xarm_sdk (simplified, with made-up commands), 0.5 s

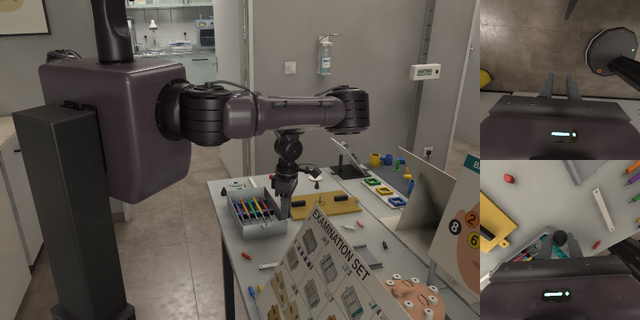R 455 -197 104, -4 0 -100, -96 -26 4, 29. L 458 345 164, 0 1 -100, -70 -71 -1, 24. Base. Camera -484 -684 709, 76 53 -38, 56 -83 -3
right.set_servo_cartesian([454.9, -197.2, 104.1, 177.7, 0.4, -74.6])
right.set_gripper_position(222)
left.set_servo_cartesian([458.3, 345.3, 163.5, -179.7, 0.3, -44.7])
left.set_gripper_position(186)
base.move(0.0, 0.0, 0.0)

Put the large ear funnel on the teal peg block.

right.set_servo_cartesian([487.2, -146.1, 100.9, 176.0, 0.1, -43.5])
right.set_gripper_position(3)
left.set_servo_cartesian([458.1, 346.3, 163.3, -179.7, 0.2, -44.7])
